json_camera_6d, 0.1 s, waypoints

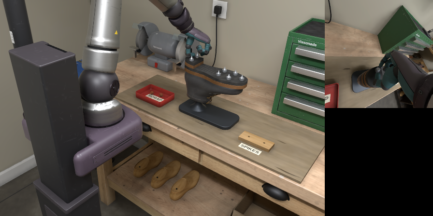R 141 -203 1285, -1 86 51, 97 -11 21, 11, tips 17 28 107, 17 65 108, 6 43 74, -10 40 66, -21 39 60. Base. Camera 727, 1 -86 -51
{"arm": {"position": [0.141, -0.203, 1.285], "rotation": [-0.235, -0.499, 0.834, 0.972, -0.113, 0.206], "gripper": 0.011, "thumb": [0.017, 0.028, 0.107], "index": [0.017, 0.065, 0.108], "middle": [0.006, 0.043, 0.074], "ring": [-0.010, 0.040, 0.066], "little": [-0.021, 0.039, 0.060]}, "base": [0.000, 0.000, 0.000]}

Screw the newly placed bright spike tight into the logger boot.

{"arm": {"position": [0.141, -0.203, 1.284], "rotation": [-0.232, -0.497, 0.836, 0.973, -0.111, 0.203], "gripper": 0.007, "thumb": [0.017, 0.031, 0.106], "index": [0.017, 0.063, 0.108], "middle": [0.006, 0.043, 0.073], "ring": [-0.010, 0.040, 0.066], "little": [-0.021, 0.039, 0.060]}, "base": [0.000, 0.000, 0.000]}
